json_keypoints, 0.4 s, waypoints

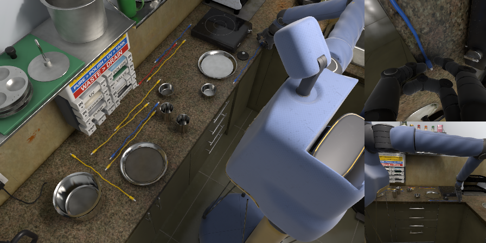R 598 -902 14, 32 -32 -89, 88 -25 41, 0, tips 0 -8 167, 15 29 178, -15 -26 119. Base. Camera -76 688 1502, 37 -41 -83, -74 -67 0
{"arm": {"points": [559.1, -863.3, 121.1, 588.8, -899.2, 10.1, 606.4, -904.3, 18.2], "thumb": [0.0, -7.5, 166.9], "index": [15.2, 29.2, 178.5], "middle": [-15.2, -25.6, 119.4]}, "base": [0.0, 0.0, 0.000]}

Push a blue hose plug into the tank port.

{"arm": {"points": [559.3, -864.5, 119.4, 589.3, -899.9, 8.3, 606.9, -904.7, 16.4], "thumb": [0.0, -10.2, 164.5], "index": [15.2, 29.1, 178.6], "middle": [-15.2, -25.7, 119.1]}}
